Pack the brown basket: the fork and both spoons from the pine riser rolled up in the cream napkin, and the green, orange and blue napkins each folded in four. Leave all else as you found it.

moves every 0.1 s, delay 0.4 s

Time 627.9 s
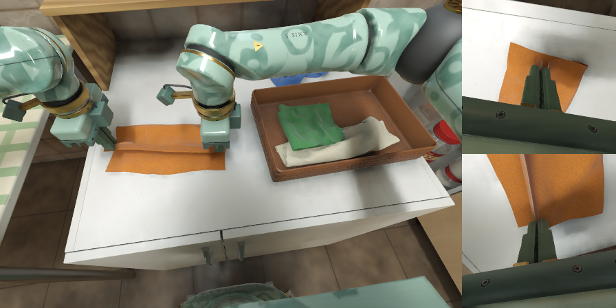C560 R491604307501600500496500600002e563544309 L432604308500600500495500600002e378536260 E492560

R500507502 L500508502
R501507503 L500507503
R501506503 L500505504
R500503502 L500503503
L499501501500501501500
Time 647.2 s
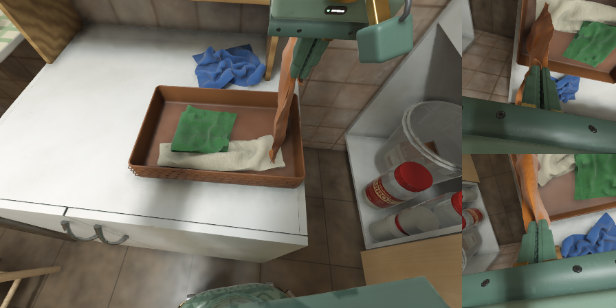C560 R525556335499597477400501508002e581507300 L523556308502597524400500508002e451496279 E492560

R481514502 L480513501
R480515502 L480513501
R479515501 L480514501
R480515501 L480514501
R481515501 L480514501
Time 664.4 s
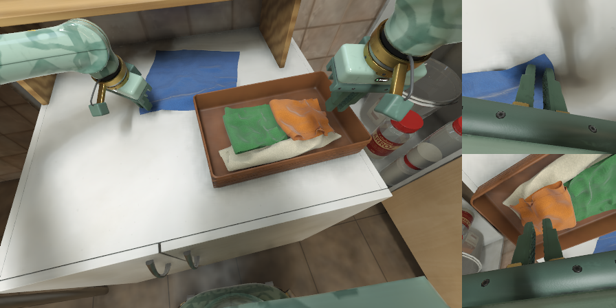C560 R548579317494597524400495497012e619522280 L440612345512596525409500542012e392539274 E492560

L475501485499504501500e484497483
L475501486499503501500e485499483
L475500485499503500500e485500481
L475500485499503500500
L475501485499503501500
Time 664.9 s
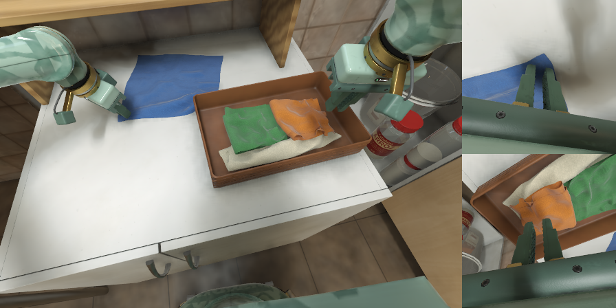C560 R548579317494597524400495497012e619522280 L427612338513596523413500548012e382539266 E492560

L476500485499502501500
L476500485499502501500
L477500485499502500500
L479500485499502500500
L483500488
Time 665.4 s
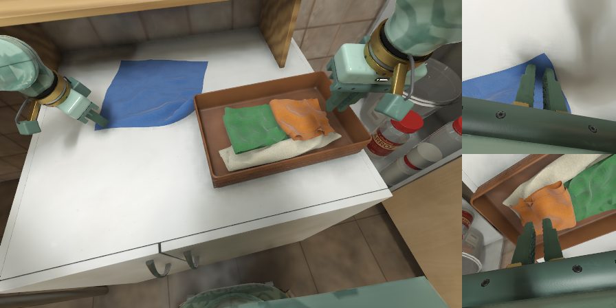C560 R548579317494597524400495497012e619522280 L414612331513597522415500553012e375539256 E492560

L488500492500501500500
L494500496500501500500
hold
hold
R494500499500502500522
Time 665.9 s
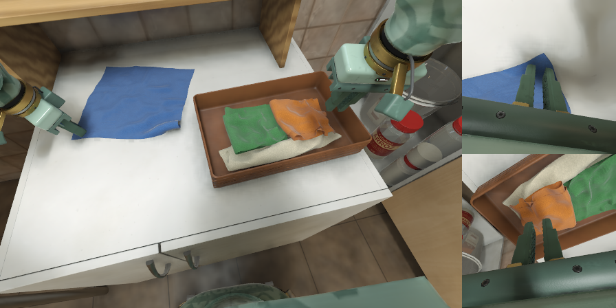C560 R548579317494597524400495497012e619522279 L403612324514597520417500556012e370539247 E492560

R487500498500505501500
R477500498500509502500
R470499499500512503500
R464500500499515504500
R460501500499516504500
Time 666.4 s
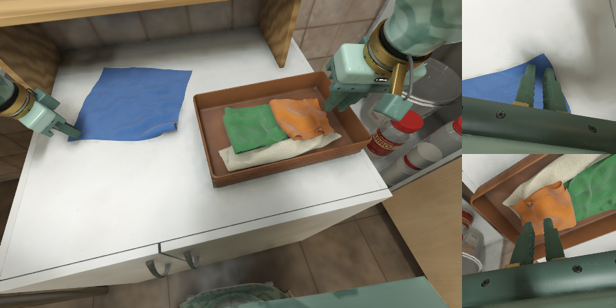C560 R547579317495597524400495498030e619522280 L401612323514597520418500557012e369539246 E492560

R459501501500516504500
R460501502500517505500
R461501503500517505500
R462501504500517505500
R462502505500516505500
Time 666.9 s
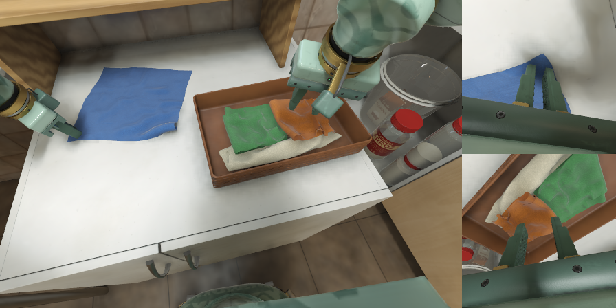C560 R530580316495597524403490521034e605520292 L401612323514597520418500557012e369539246 E492560

R463502505500516505500
R463503507501517505500
R464504508501516505500
R465505509501516505500
R465506510500516505500
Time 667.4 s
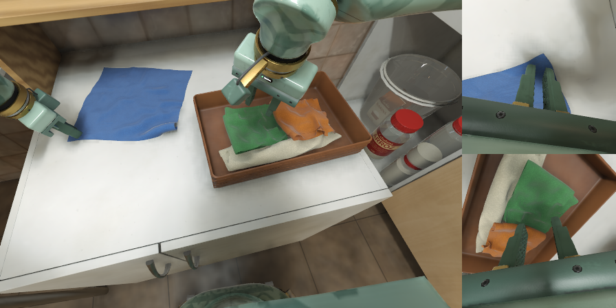C560 R512580317495597525413483547034e585522303 L401612323514597520418500557012e369539246 E492560

R465507511500517505500
R465508513501516506500
R466509514501516506500
R467510515501516505500
R467512517501516505500
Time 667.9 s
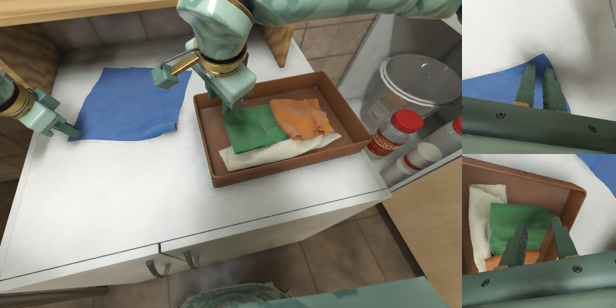C560 R490583322494596526435476573034e566525308 L401612323514597520418500557012e369539246 E492560

R469514519502516506500
R473515520502515506500
R476517520501513505500
R480519520501511504500
R484521519501510504500
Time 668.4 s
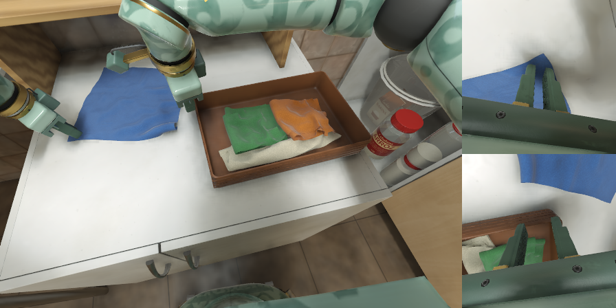C560 R472589329494596528463472588034e548532308 L401612323514597520418500557012e369539246 E492560

R489521516501507503500
R494520511501504502500
R497517506
R499513502
R501511501501500500500
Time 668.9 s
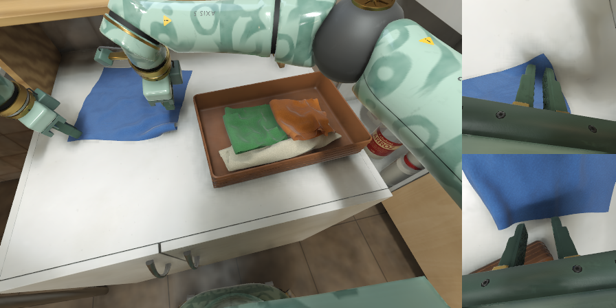C560 R460597338493595530485469594034e534541304 L401612323514597520418500557012e369539246 E492560

R501510501
R500509500
R500508499
R500505499
hold
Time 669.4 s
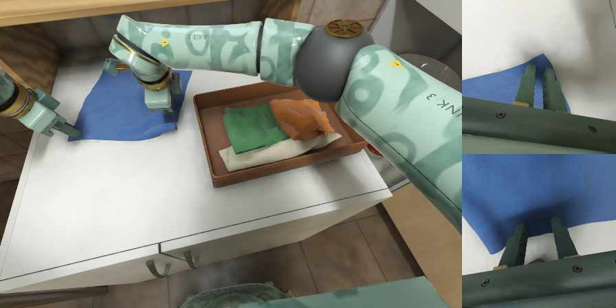C560 R457607342493595531491468594034e530546303 L401612323514597520418500557012e369539246 E492560

hold
R499502505501498501500
R497502510502496502500
R496502514502495502500
R495501514502495503500
R495501514503495503500
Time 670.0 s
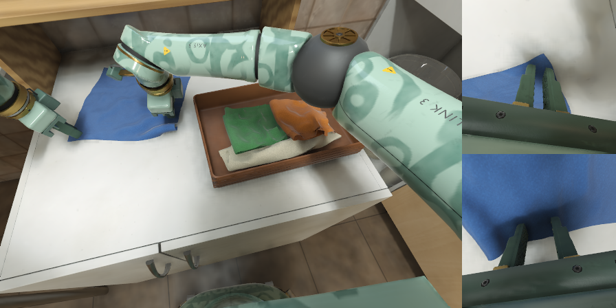C560 R457610342493595532491468594033e530548302 L401612323514597520418500557012e369540246 E492560

R495501515503495503500
R494501514503495502500
R493501514503495502500
R493501514503494502500
R493501514503495503500
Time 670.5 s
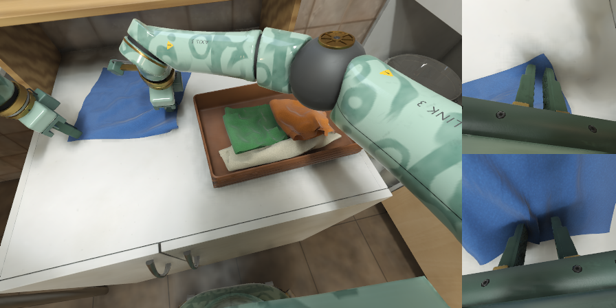C560 R455610347487593533486465593034e529549302 L401612323514597520418500557012e369539246 E492560

R493501513503495503500
R494501511503496502500
hold
R499502503
hold
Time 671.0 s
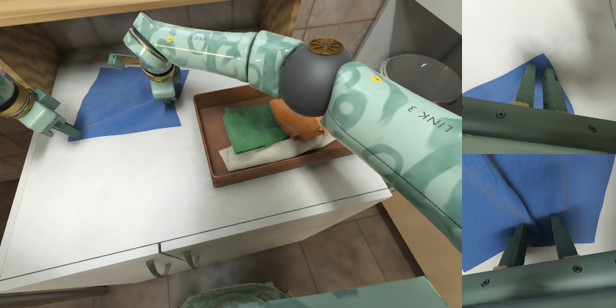C560 R451609355480591536478460589034e525550300 L401612323514597520418500557012e369540246 E492560

hold
R500502500
R500501500
R500496499 L500495500500501501500
R501490496 L500490500500502501500
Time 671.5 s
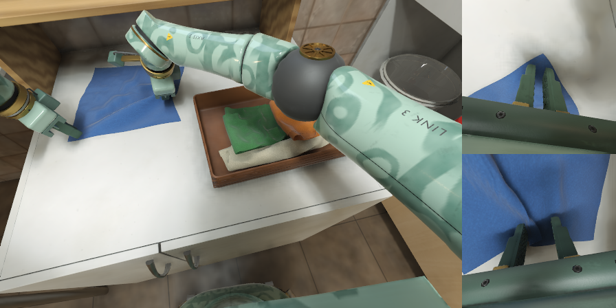C560 R450609358477590537476458587034e523551299 L401612323514597520418500557012e369540246 E492560

R503486492499499500500 L500485500499506502500
R504486489497499499500 L500485499499509503500
R502491492497500499500 L500490500
L500497500500502501500
hold
R501500499
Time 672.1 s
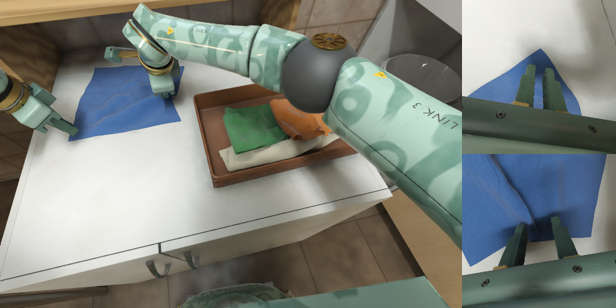C560 R450606356477590537475458587034e526549300 L401608323513597519420499560012e369538246 E492560

hold
hold
R502499494496500499500 L500497500498507503522
R505498488492500498500 L499496500497513505500
R507497486490500498500 L499496501497515506500
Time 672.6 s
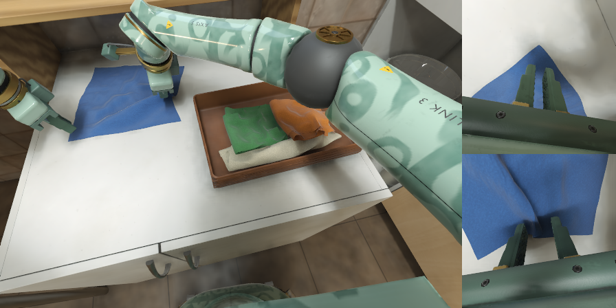C560 R451604354478591534475461588034e527547301 L401606323512598518423498564012e369537246 E492560

R507498486489500498500 L498497501497515506500e505495509
R506499487489500498500 L498498500496515505500
R506500487490500498500 L498498500496515505500
R506501487490500497500 L499500499496515504500
R505502487491500497500 L499501499496515504500
